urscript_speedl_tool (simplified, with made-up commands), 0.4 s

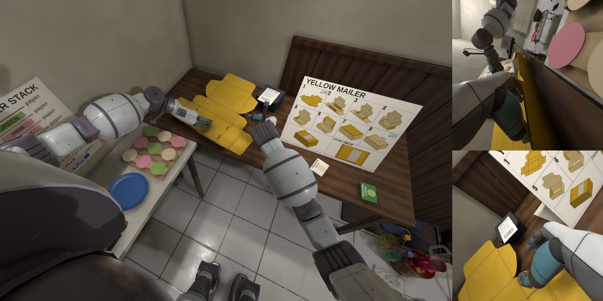R 134 639 608, -48 45 76, 85 45 27, 64, tips 22 20 153, 30 101 155, 6 108 155. L -135 698 639, 39 76 52, -84 7 54, 76, tips 20 -10 153, 30 -106 154, 6 -106 155. Base. Camera 1521, 0 84 54, 100 0 0

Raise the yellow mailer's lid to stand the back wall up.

right: speedl(in_tool([0.010, 0.009, 0.023, -0.03, 0.06, 0.05]), a=5)
right: rq_move(127)
right: set_thumb([0.000, 0.000, 0.000])
right: set_index([0.000, -0.010, 0.000])
right: set_middle([0.000, -0.009, 0.000])
left: speedl(in_tool([-0.002, -0.001, 0.001, 0.00, -0.01, 0.01]), a=5)
left: rq_move(94)
left: set_thumb([0.003, 0.000, -0.001])
left: set_index([0.000, 0.000, 0.000])
left: set_middle([0.000, 0.000, 0.000])
set_base([0.000, 0.000, 0.000])
